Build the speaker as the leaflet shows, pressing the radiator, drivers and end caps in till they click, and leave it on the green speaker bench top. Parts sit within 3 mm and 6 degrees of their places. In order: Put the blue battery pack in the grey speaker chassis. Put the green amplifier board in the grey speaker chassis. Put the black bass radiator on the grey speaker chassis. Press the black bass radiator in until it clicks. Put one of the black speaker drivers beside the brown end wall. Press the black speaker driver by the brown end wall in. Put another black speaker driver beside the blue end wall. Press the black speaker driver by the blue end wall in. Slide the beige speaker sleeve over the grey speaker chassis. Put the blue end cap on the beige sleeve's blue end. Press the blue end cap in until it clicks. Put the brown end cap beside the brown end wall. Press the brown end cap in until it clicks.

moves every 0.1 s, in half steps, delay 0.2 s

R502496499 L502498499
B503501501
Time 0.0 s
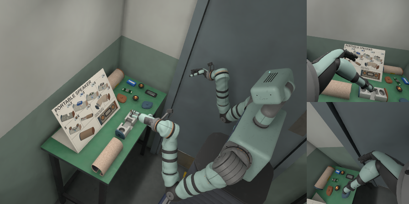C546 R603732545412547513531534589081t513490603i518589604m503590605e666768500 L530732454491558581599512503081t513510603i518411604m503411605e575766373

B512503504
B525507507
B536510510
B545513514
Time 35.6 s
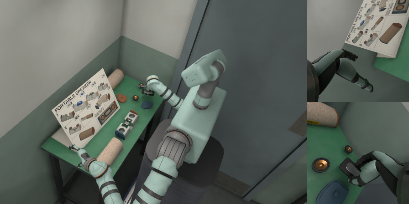C546 R546793556501600501506499600037t513513605i517562605m504563605e610774507 L455781414442579519546552428081t513510603i518411604m503411605e526741326

R456494409497448500500e512498505
R458498408497448500500e507496512
R458500408498448501500e501496514
R456500409498448501500e494496518
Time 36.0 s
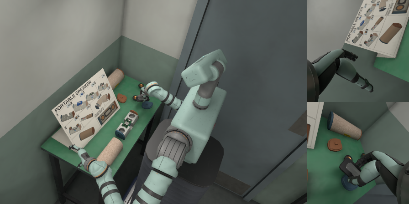C546 R536790536501600501468500595037t513513605i517562605m504563605e613774507 L455781414442579519546552428081t513510603i518411604m503411605e526741326

R456500409497448500500e484496521
R456506409497448500500
R455514410498448501500
R457520413498450501500
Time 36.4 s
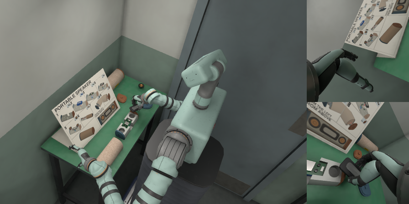C546 R526791516501600501434500575037t513513605i517562605m504563605e611773510 L455781414442579519546551428081t513510603i518411604m503411605e526741326

R464524421497454500500e467490530
R473528442497464500500
R484528464498478501500
R493518485498490501500
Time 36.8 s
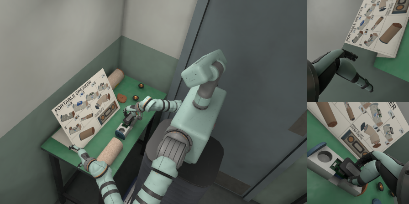C546 R517796497501600501412500548037t513513605i517562605m504563605e604772515 L455781414442579519546551428081t513510603i518411604m503411605e526741326

hold
hold
hold
R500502503493498498500
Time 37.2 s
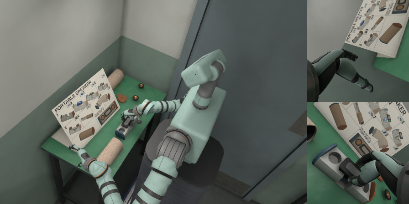C546 R516800494500600500409500541037t513513605i517562605m504563605e602771517 L455781414442579519546551428081t513510603i518411604m503411605e526741326

R498506504488498495500
R501506504492498496500
R503504503
R503502503
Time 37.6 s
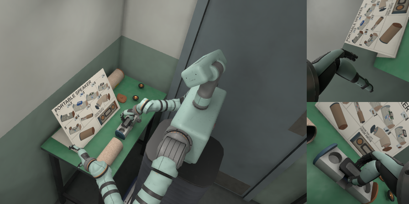C546 R515801494503600495409505540037t513513605i517562605m504563605e602770518 L455781414442579519546551428081t513510603i518411604m503411605e526741326

R504500505
R504500502505500496500
R502500499507500496500
R499500498506500498500
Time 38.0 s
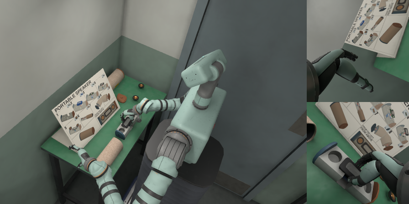C546 R516802495503600495408505540037t513513605i517562605m504563605e603770519 L455781414442579519546551428081t513510603i518411604m503411605e526741326

R498498501503500500500
R501498502502500506500
R503500500503500510500t501519496i500487497m500493498
R503500500504500507500t500507499i500496499m500498499
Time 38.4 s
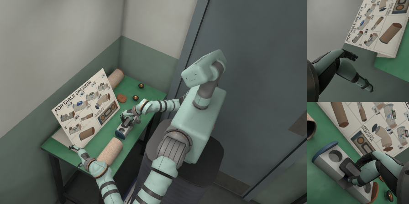C546 R515802495504600499408504540037t513513605i517562605m504563605e601771518 L455781414442579519546552428081t513510603i518411604m503411605e526741326

R503498500t500499500i500501500m500501500
Rt500499500i500502500m500502500
Rt500499500i500502500m500502500
Rt500498500i500502500m500502500
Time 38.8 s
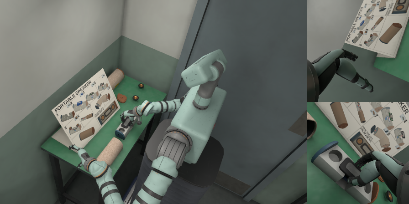C546 R515802495500600501408499540041t513511604i518564605m504564605e603770518 L455781414442579519546552428081t513510603i518411604m503411605e526741326

Rt500495500i500505500m500506500
Ri500506500m500506500
Rt500498500
hold
Rt500501500
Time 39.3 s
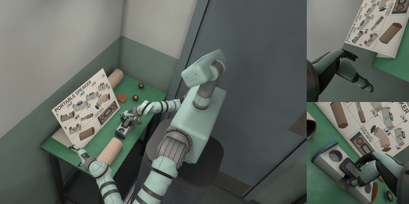C546 R515802495500600501408499540050t513507605i518569605m504569605e603770518 L455781414442579519546551428081t513510603i518411604m503411605e526741326

hold
hold
R503484497498500501500
R505474496497500500500t500503500i500497500m500497500
R506482498t500509500i500491500m500492500
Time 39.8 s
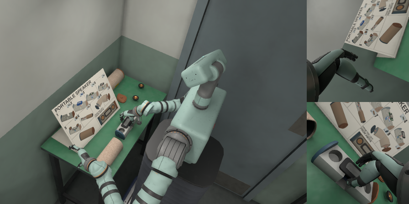C546 R515802495500600501408499540052t513507605i518571605m504571605e603770518 L455781414442579519546551428081t513510603i518411604m503411605e526741326

Rt500512500i500488500m500488500
Rt500512500i500488500m500488500
Rt500509500i500495500m500495500
Rt500503500i500496500m500495500
